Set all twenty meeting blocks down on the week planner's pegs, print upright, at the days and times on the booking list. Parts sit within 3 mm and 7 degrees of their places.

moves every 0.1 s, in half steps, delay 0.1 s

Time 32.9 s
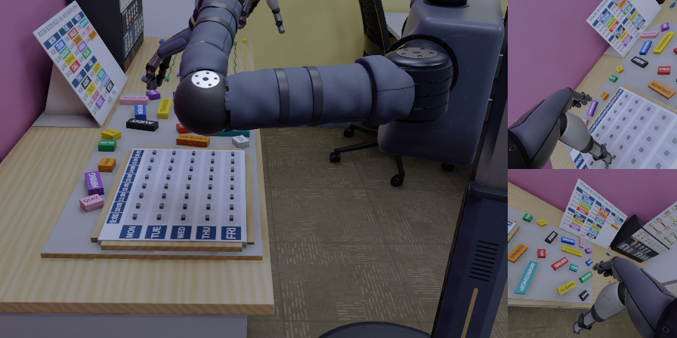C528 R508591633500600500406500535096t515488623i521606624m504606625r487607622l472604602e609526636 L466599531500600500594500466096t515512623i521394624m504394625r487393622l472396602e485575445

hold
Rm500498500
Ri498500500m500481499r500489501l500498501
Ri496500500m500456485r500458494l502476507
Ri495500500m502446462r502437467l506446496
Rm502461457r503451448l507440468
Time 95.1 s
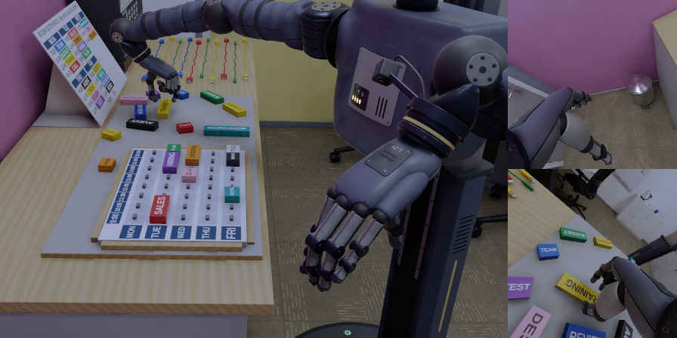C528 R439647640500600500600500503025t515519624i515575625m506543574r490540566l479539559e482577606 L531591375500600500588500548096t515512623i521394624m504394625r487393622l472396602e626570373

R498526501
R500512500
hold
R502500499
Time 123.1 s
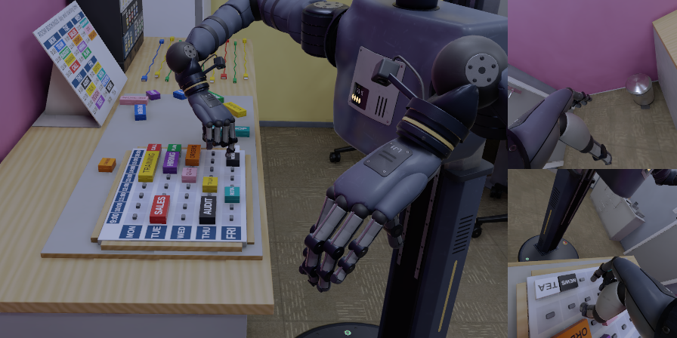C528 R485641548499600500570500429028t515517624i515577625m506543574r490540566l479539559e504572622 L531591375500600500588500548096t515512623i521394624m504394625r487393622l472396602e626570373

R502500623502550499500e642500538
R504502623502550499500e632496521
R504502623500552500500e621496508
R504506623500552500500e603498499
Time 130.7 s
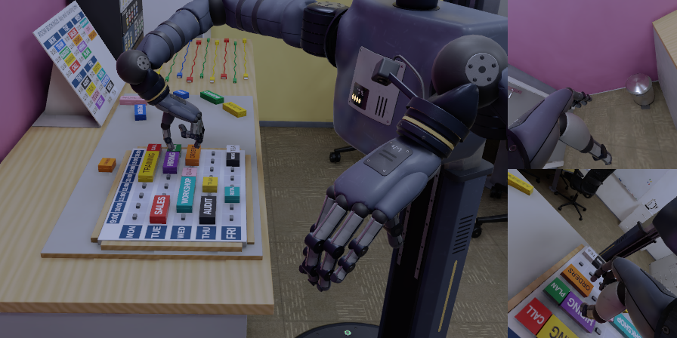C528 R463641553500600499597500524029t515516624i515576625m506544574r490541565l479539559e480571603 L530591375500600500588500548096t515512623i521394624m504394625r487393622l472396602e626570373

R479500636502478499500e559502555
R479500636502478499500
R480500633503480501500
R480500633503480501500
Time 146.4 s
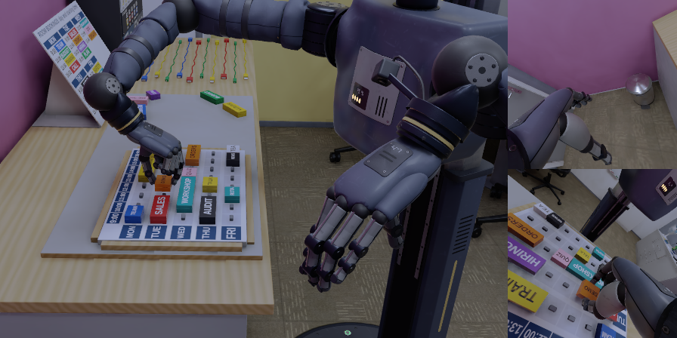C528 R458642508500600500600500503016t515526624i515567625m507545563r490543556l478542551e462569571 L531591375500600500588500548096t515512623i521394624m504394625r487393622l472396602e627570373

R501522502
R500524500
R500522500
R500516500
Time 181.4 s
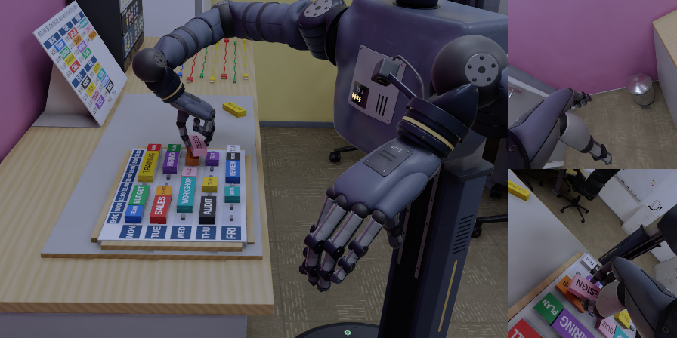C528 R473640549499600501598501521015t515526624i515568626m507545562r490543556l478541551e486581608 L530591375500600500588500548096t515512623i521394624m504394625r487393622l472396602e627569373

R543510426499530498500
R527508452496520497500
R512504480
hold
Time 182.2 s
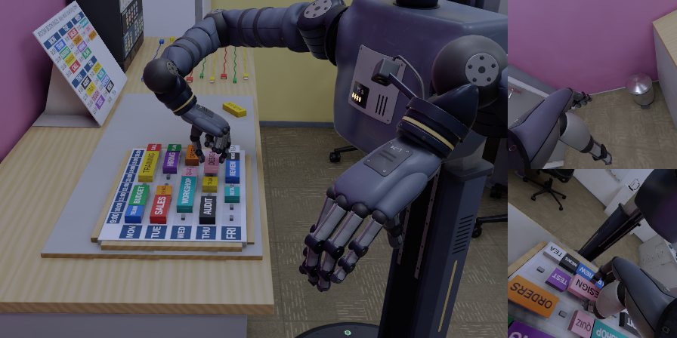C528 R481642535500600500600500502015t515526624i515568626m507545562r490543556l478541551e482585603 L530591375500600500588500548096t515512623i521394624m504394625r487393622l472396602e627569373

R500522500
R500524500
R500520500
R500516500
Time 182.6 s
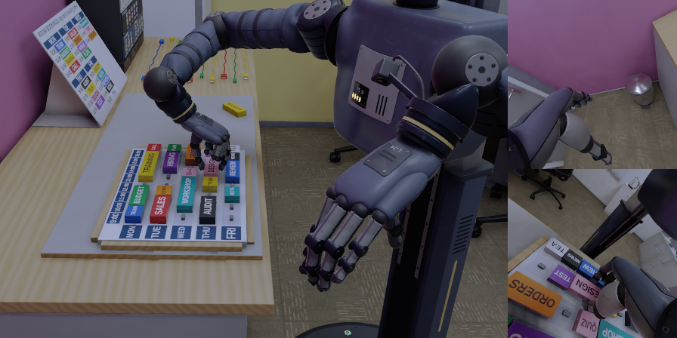C528 R481647535500600500600500501015t515526624i515568626m507545562r490543556l478541551e482587603 L530591375500600500588500548096t515512623i521394624m504394625r487393622l472396602e627569373

hold
R500502500
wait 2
R500502500t501507498i501493498
R500504500t501500500i500499500
R500502500t500499500i500502500
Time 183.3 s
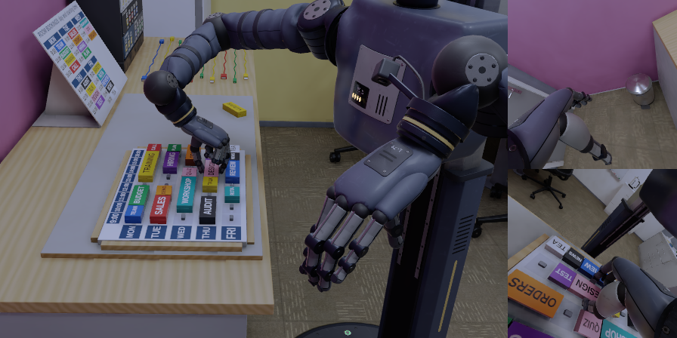C528 R481649535500600500600500501016t515525624i515568625m507545562r490543556l478541551e482587603 L531591375500600500588500548096t515512623i521394624m504394625r487393622l472396602e627569373

R500500500t500498500i500503500
R500494500t500497500i500505500
R500484500t500496500
R500474500i500505500
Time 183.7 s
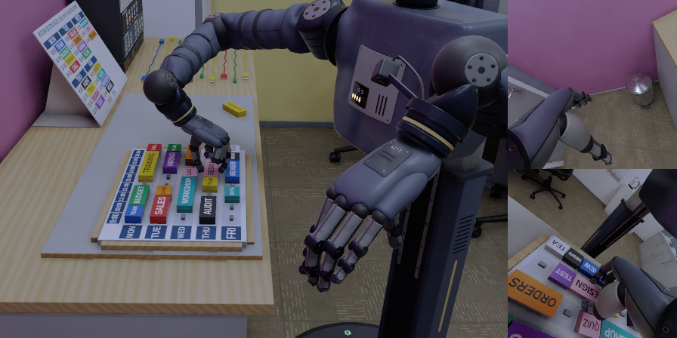C528 R481648535500600500600500501020t515523624i516570625m507545562r490543556l478541551e482587603 L530591375500600500588500548096t515512623i521394624m504394625r487393622l472396602e627569373

R502470504500504500500t500499500m500499502r500499501l500499501
R510476520500516500500i500501500m500499506r500499502l501498503
R520482544500530500500i500499500m500498507r500498506l500498505
R531490579500552500500m500499507r500499504
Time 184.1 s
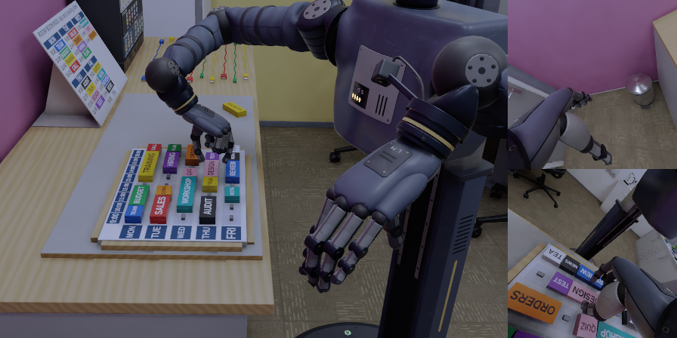C528 R482642538500600500600500493023t515521624i516574625m507544566r490542558l479540553e484584606 L530591375500600500588500548096t515512623i521394624m504394625r487393622l472396602e627569373

R539494608500574500500m500500506r500497504l500500502
R541496620500582500500r500498503l501500502e652368582
R537498621498584501500r500499503e656378551
R528500618498584501500e647396524
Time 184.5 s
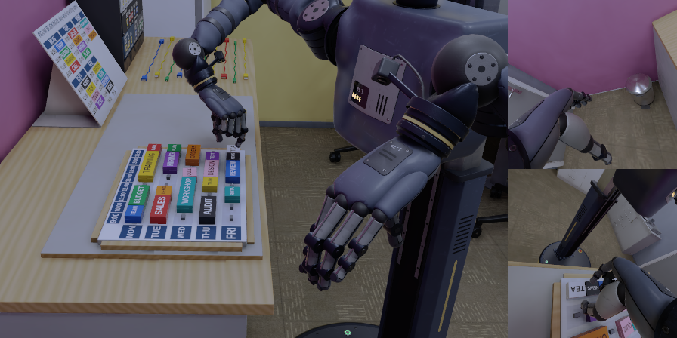C528 R491641561500600500581500442022t515521624i516573625m507543573r490539563l479539557e510561624 L531591376500600500588500548096t515512623i521394624m504394625r487393622l472396602e627569373

R523500621500584500500r500500502l500500502e633420506
R515500622500584500500r500501502e620446497
R511500622500582500500e604468492
R506500623500582500500e588486491
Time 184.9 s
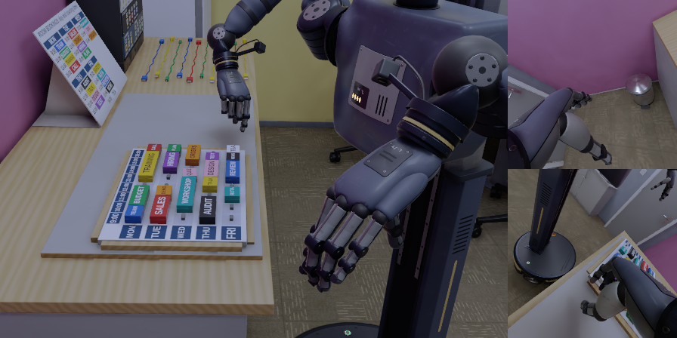C528 R496641588500600500529500404022t515521624i516573625m507543574r490540566l479539559e540543626 L531591375500600500588500548096t515512623i521394624m504394625r487393622l472396602e627570373

R500500623500582500500e572496492
R493500623502582499500e560506494
R488502623502582499500
R482506624500582500500
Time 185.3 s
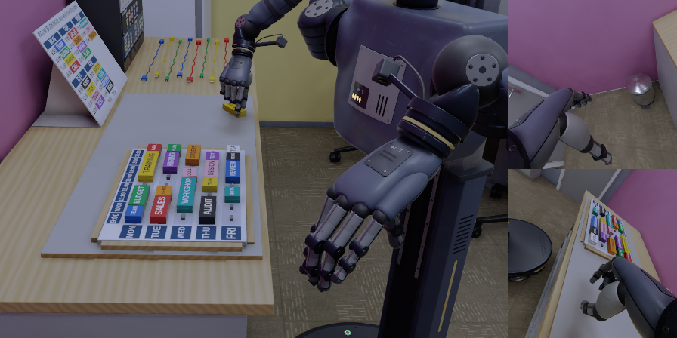C528 R495641615500600500466500406022t515521624i516573625m507543574r490540566l479539559e557542624 L531591375500600500588500548096t515512623i521394624m504394625r487393622l472396602e627570373

R477512619500580500500
R479520596502564499500
R482522565502544499500
R488514533503524501500
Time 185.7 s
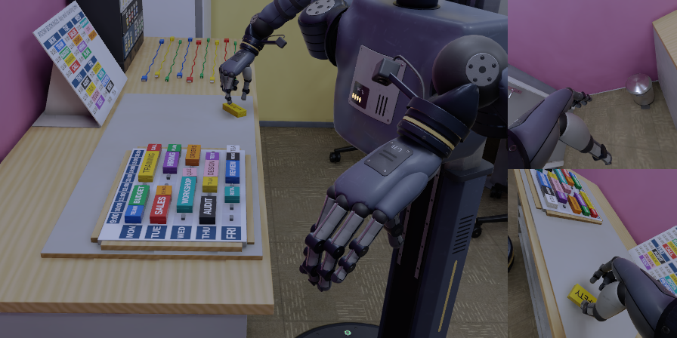C528 R492644639500600499422500437022t515521624i516573625m507543574r490540566l479539559e560546625 L531591376500600500588500548096t515512623i521394624m504394625r487393622l472396602e627570373

hold
hold
R499498498500498500500
hold
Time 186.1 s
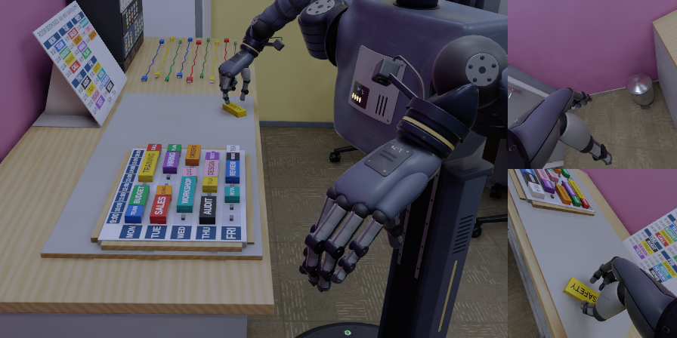C528 R491645642500600500418500442022t515521624i516573625m507543574r490540566l479539559e559547625 L531591375500600500588500548096t515512623i521394624m504394625r487393622l472396602e627570373

hold
R499516498t500496500i499504500e502514504
R499530498e499526507
R500530500
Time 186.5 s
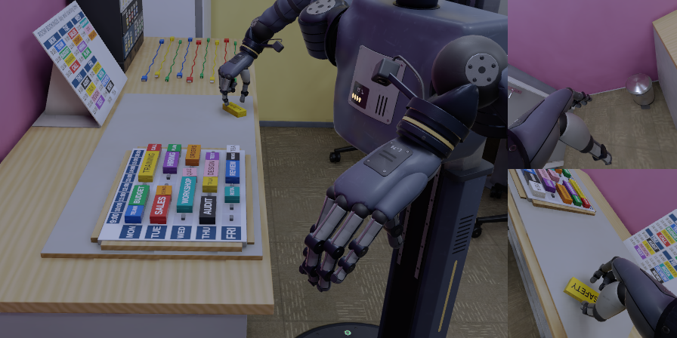C528 R491648641500600500419500442025t515519624i515575625m507543574r490540566l479539559e559549626 L531591375500600500588500548096t515512623i521394624m504394625r487393622l472396602e627570373

R500524500i500501500
R499514498
hold
hold
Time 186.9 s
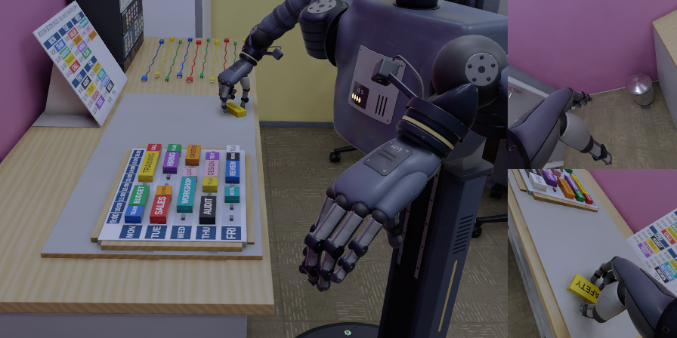C528 R491652641500600500419500442028t515517624i515577625m507543574r490540566l479539559e559552627 L530591376500600500588500548096t515512623i521394624m504394625r487393622l472396602e627570373

hold
hold
R501500502
hold
R501500502
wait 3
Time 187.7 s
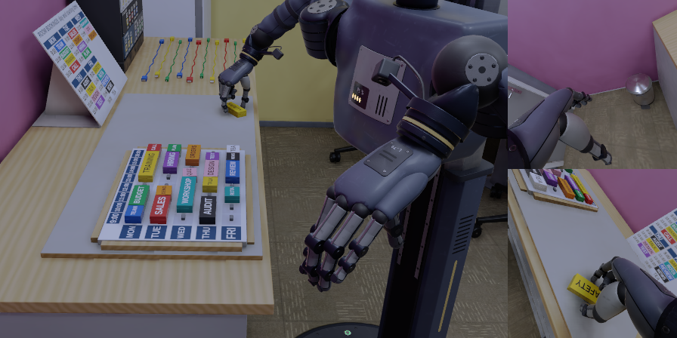C528 R491652642500600500419500442028t515517624i515577625m507543574r490540566l479539559e559552627 L531591375500600500588500548096t515512623i521394624m504394625r487393622l472396602e627570373

Rt500509500i500491500
Rt500502500i500498500
Rt500507499i501493499m500500499r500500499
Rt500504500i500494500m499500501r499500500
Rt500503500i500496500
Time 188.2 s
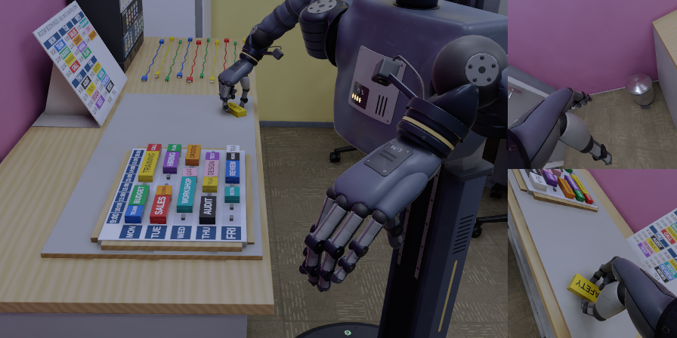C528 R491652642500600500419500442019t515523624i515570625m507543573r490540566l479539559e559552627 L531591375500600500588500548096t515512623i521394624m504394625r487393622l472396602e627570373

Rt500498500i500501500
Rt501504499i501495499m500500499r500500499
Rt501510498i501490497m500500497r500500497l501500498
Rt501514497i501486496
Rm500500497r500500497l501501497
R500486500m500500497r500500497
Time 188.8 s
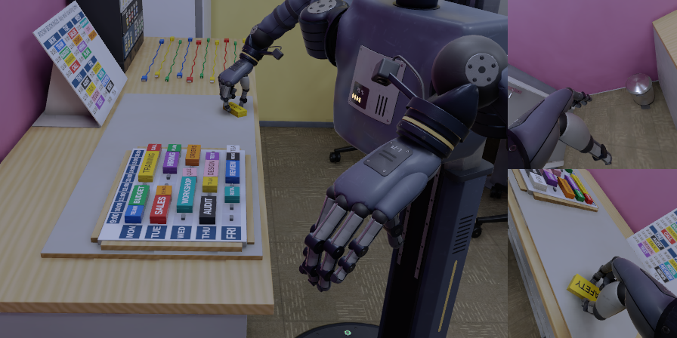C528 R491652642500600500419500442015t515525624i515567625m506543572r490540563l479539557e559552627 L531591375500600500588500548096t515512623i521394624m504394625r487393622l472396602e627570373

R500462500t501513497i502488497m500500497l501500498
R501456488500492500500m500500497r500500497l500500498
R502472468500478500500m500500497l500500498
R502486438500458500500
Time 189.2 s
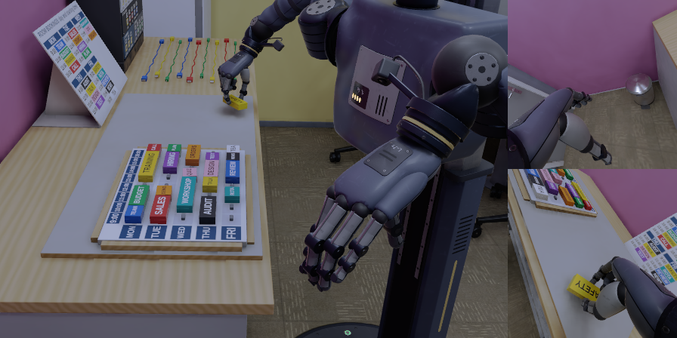C528 R491645640500600500421500438015t515525624i515567625m506543568r490540560l479540554e559548626 L531591375500600500588500548096t515512623i521394624m504394625r487393622l472396602e627570373

R503494404500436500500m500500497r500501497l500501498
R503498382500422500500e472492503
R505498377499420498500e462494504
R505494377499422498500m500501499r500501499l500501499e453492504
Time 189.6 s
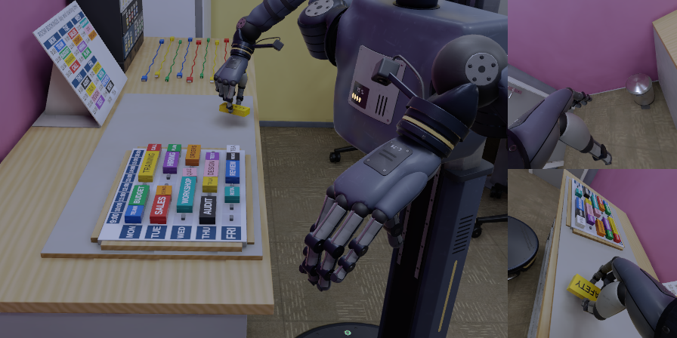C528 R491644618500600501461500408015t515525624i515567625m506543564r490541557l478541552e556545625 L530591376500600500588500548096t515512623i521394624m504394625r487393622l472396602e627570373

R505490377498424501500
R505486377498426501500
R506484378499430498500m500501499r500502499
R503486377499434498500e427514501
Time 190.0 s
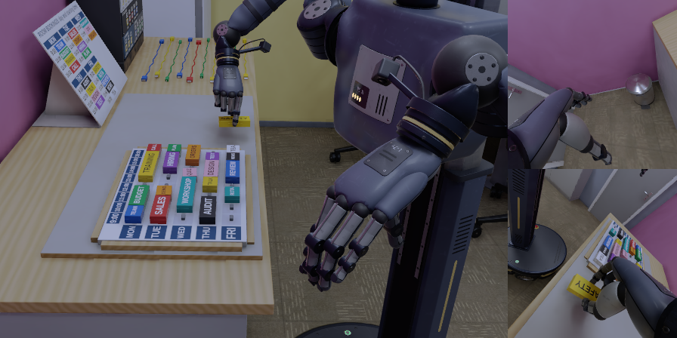C528 R492641591499600500518500402016t515525624i515567625m506544563r490542557l478542551e544543626 L531591376500600500588500548096t515512623i521394624m504394625r487393622l472396602e627569373

R503492377500436500500e418534501
R506498378500438500500e402550498
R506500378497440499500e390568491
R504500379497444499500e384590480
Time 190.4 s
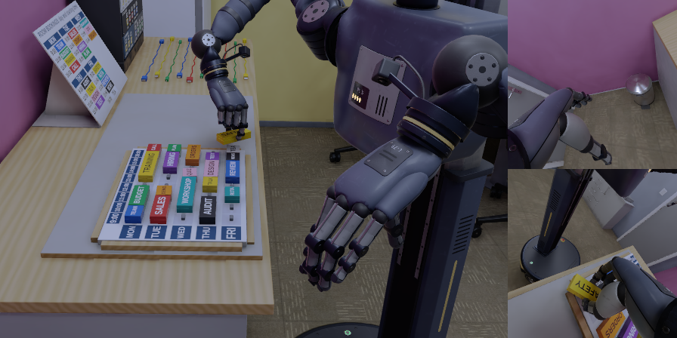C528 R493640563500600501562501422016t515525624i515567625m506545563r490543556l478542551e525549626 L531591375500600500588500548096t515512623i521394624m504394625r487393622l472396602e627570373

R503500377500446500500
R505498377500448500500
R505500377498450501500
R505500377498454501500
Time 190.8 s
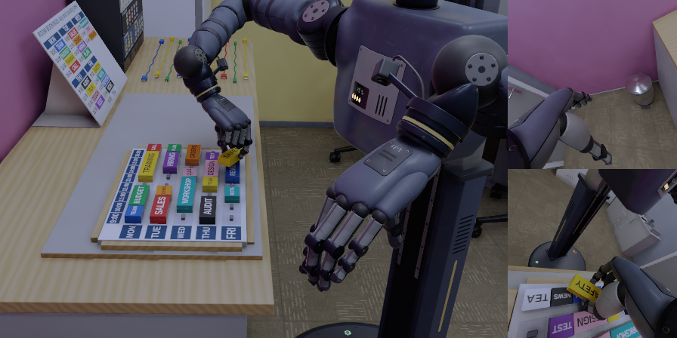C528 R493640536500600500589500454016t515525624i515567625m506545563r490543556l478542551e498572618 L530591375500600500588500548096t515512623i521394624m504394625r487393622l472396602e627570373

R506500376500456500500
R506500376500458500500
R506504376498460501500e428558341
R506506392498466501500e450536362
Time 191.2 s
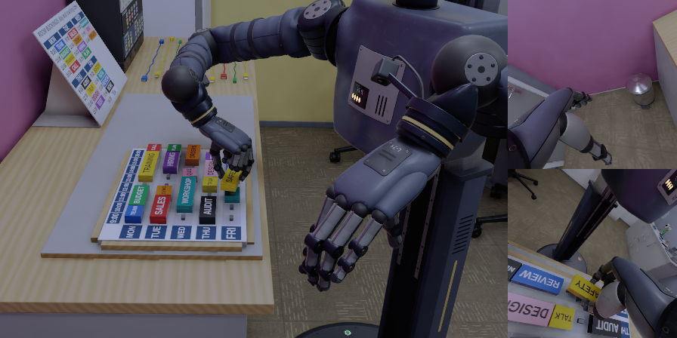C528 R493640509500600500599500486016t515525624i515567625m506545563r490543556l478542551e475594591 L530591375500600500588500548096t515512623i521394624m504394625r487393622l472396602e627570373

R506508419500476500500
R504508451500486500500
R502504481498494501500
hold
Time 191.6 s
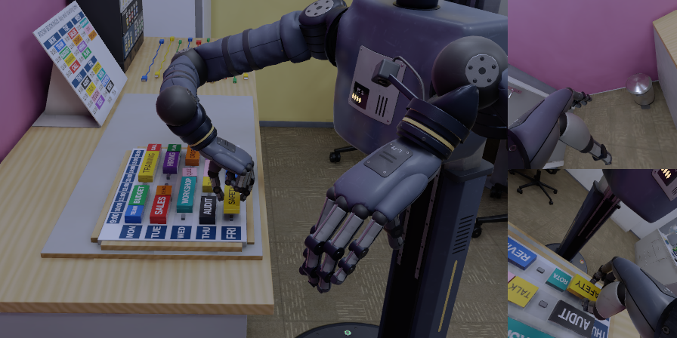C528 R494642493500600501600500502016t515525624i515567625m506545563r490543556l478542551e467600567 L530591375500600500588500548096t515512623i521394624m504394625r487393622l472396602e627570373

hold
hold
R499506498
R499514498
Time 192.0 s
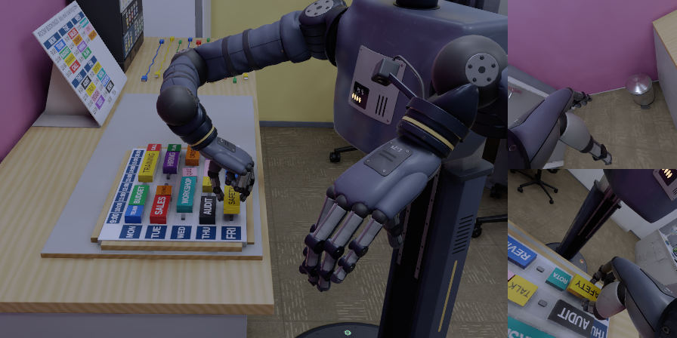C528 R494642493499600500600501502016t515525624i515567625m506545563r490543556l478542551e467600567 L531591375500600500588500548096t515512623i521394624m504394625r487393622l472396602e627570373

R500520500
R499522503
R499522503
R501518502
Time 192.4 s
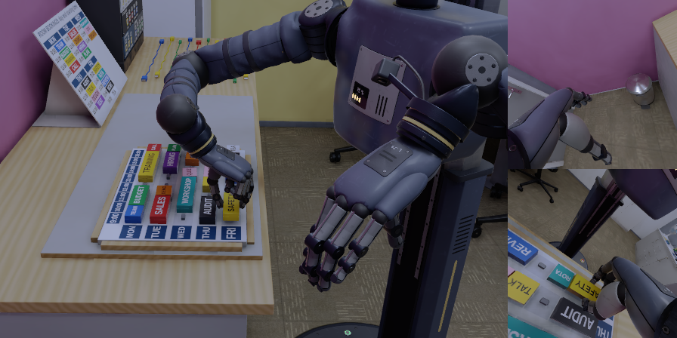C528 R494647493500600500600500502016t515525624i515567625m506545563r490543556l478542551e467602567 L531591375500600500588500548096t515512623i521394624m504394625r487393622l472396602e627570373

hold
R500502500
hold
hold
R500502500t500507499i501494499
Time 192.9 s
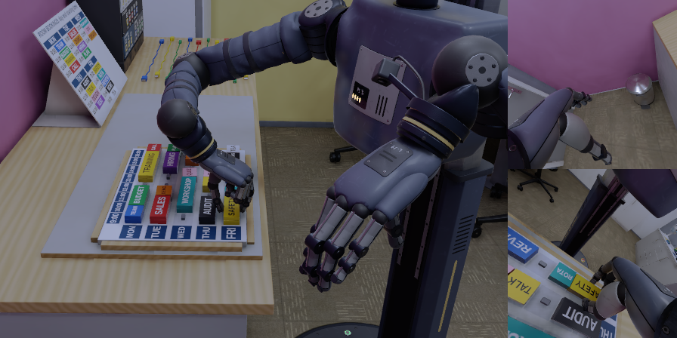C528 R494649493499600500600501502016t515525624i515567625m506545563r490543556l478542551e468603567 L531591375500600500588500548096t515512623i521394624m504394625r487393622l472396602e627570373

Rt501500500i500499500
Rt500498500i500501500
R498498501t500497500i500502500
R498492501t500498500
R498484501i500501500
R500476500t500498500
R501468497500498500500t500499500
